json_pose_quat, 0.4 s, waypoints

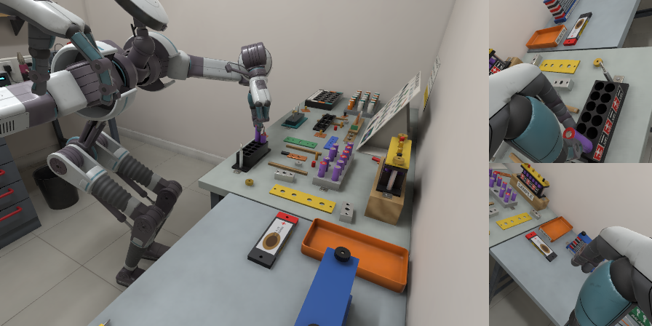R 340 -542 1161, 1 0 -100, 100 1 1, 119, tips 21 -14 152, 30 130 154, 6 130 155. L 597 -3 913, 1 4 -100, -51 86 3, 5, tips 21 -40 153, 24 -76 154, 9 -55 79. Base. Camera 733 -971 1296, -16 86 -49, 98 20 2
{"right": {"position": [0.340, -0.542, 1.161], "rotation": [0.002, 0.704, 0.711, 0.003], "gripper": 0.119, "thumb": [0.021, -0.014, 0.152], "index": [0.030, 0.130, 0.154], "middle": [0.006, 0.130, 0.155]}, "left": {"position": [0.597, -0.003, 0.913], "rotation": [0.008, -0.264, 0.964, 0.018], "gripper": 0.005, "thumb": [0.021, -0.040, 0.153], "index": [0.024, -0.076, 0.154], "middle": [0.009, -0.055, 0.079]}, "base": [0.000, 0.000, 0.000]}

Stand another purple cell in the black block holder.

{"right": {"position": [0.341, -0.542, 1.161]}, "left": {"position": [0.596, -0.002, 0.904], "rotation": [0.009, -0.264, 0.964, 0.005], "gripper": 0.000, "thumb": [0.024, -0.053, 0.150], "index": [0.026, -0.064, 0.151]}}
